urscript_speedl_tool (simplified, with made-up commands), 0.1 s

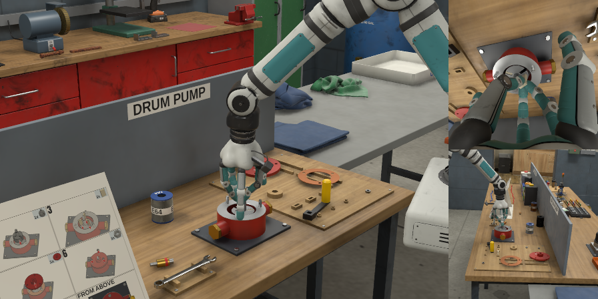R 35 659 1447, -2 100 9, -94 -5 34, 3, tips 0 -9 146, 89 -29 145, 6 7 147, -6 9 147, -90 -29 145. Base. Camera 1613, 0 35 94, 100 1 0

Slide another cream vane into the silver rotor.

speedl(in_tool([0.006, 0.001, 0.046, 0.00, 0.00, -0.04]), a=5)
rq_move(255)
set_thumb([0.000, 0.000, 0.000])
set_index([0.000, 0.000, 0.000])
set_middle([0.000, 0.000, 0.000])
set_ring([-0.001, -0.013, -0.007])
set_little([0.000, 0.000, 0.000])
set_base([0.000, 0.000, 0.00])
